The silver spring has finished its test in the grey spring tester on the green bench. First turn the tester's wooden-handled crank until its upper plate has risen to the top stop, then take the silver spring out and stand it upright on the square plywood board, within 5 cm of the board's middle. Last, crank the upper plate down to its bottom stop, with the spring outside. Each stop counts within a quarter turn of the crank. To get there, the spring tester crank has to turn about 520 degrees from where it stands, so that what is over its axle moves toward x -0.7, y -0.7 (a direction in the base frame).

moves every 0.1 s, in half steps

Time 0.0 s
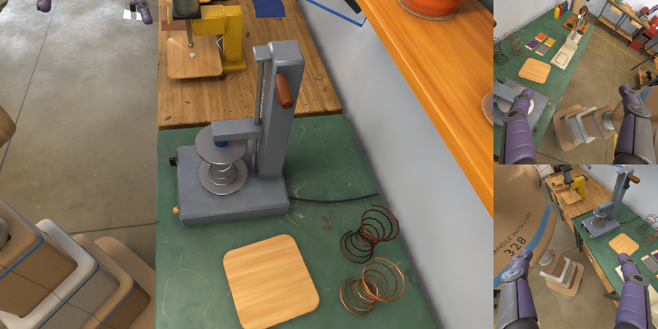C556 R407555249517564575594512468126t500426646i500574647e341531193 L447572366517558420420461454126t500575646i500426647e396569439

R496498499 L496498499t500499500i500501500
L507500487503500503500t500488500i500512500e512484501
L524502468506500508500e534464504
L541508448507496516500t500489500i500511500e566458499
L556514433507492522500t500493500i500511500e601460490
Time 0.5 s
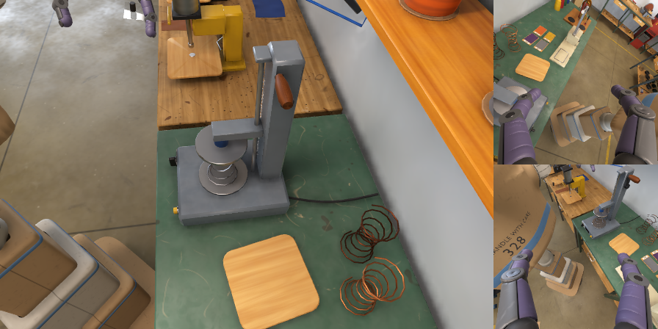C556 R407555249517564575594512468126t500426646i500574647e342531193 L452573359514562423423457452108t500563646i500438647e404563439

L567520423502486527500t500494500i500511500
L573526416494478536500t500495500i500511500
L573530416486466542500t500494500i500504500
L575536417477454546500t500493500i500504500
L568536425470444549500t500497500i500501500
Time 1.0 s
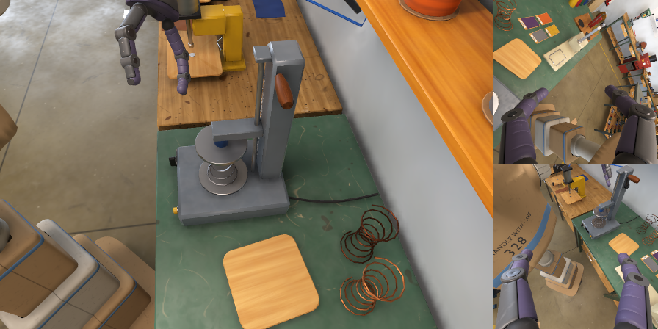C556 R407555249517564575594512468126t500426646i500574647e341531193 L475583335511558420463427442086t500552646i500450647e430559432

L562534434468438550500t500497501i500513500
L556532445466436548500t500499500i500502500
L552532450463434547500t500497500
L549532456461436546500t500494499i500506499
L544530461462438542500t500498499i500498499
